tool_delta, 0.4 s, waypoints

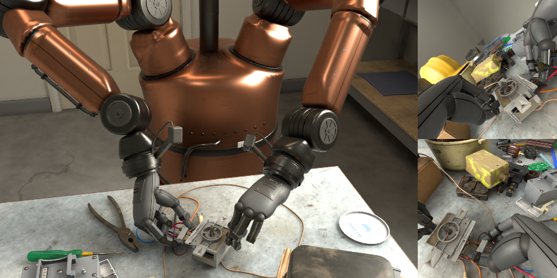R -46 498 530, 71 70 -7, -46 40 -79, 10, tips 13 23 104, 13 55 105, 6 37 57, -8 35 50. L 39 479 493, -34 92 -20, 46 35 81, 0, tips 13 -35 104, 20 -41 105, 6 -41 105, -8 -34 52. Camera 519, 0 51 86, 100 0 0

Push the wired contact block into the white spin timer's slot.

R502500502494500493490t501505499i501496499m500500500r500500500 L500500500t500496499i499502499m500502499r500499498
